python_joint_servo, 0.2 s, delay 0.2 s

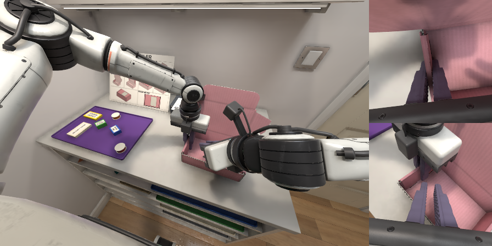R joints 98 29 -96 134 52 -69 77, 409 30 116, 53 43 -74, 61 -79 -2, 14. L joints 115 21 -126 98 112 -63 61, 458 102 25, 0 0 -100, -7 -100 0, 9. Torso joints 327. Base. Head 17 43. Camera 149 25 451, 70 22 -68, 30 -95 0
right.servo_j([1.713, 0.505, -1.677, 2.339, 0.914, -1.200, 1.352])
right.gripper.move(0.014)
left.servo_j([2.001, 0.365, -2.191, 1.708, 1.946, -1.098, 1.059])
left.gripper.move(0.009)
torso.move(0.327)
base.move(0.000, 0.000, 0.000)
head.move(0.302, 0.751)

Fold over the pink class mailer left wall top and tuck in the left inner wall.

right.servo_j([1.565, 0.405, -1.742, 2.298, 0.505, -1.104, 1.391])
left.servo_j([2.005, 0.367, -2.188, 1.711, 1.948, -1.099, 1.060])
left.gripper.move(0.008)
torso.move(0.325)
head.move(0.300, 0.750)
